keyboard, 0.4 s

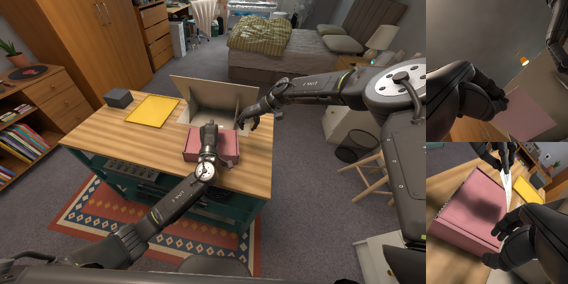R 147 452 476, 1 100 0, -97 1 24, 28, tips 13 19 105, 17 60 105, 3 60 105, -10 60 102, -23 62 92. L 4 416 448, 5 37 93, -2 93 -37, 0, tips 13 -35 103, 20 -40 105, 5 -41 105, -9 -36 47, -18 -35 43. Base. Camera 1404, 0 75 66, 100 0 0

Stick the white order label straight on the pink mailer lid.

R> a83 f1 w19 e7 j1 L> a5 f40 s2
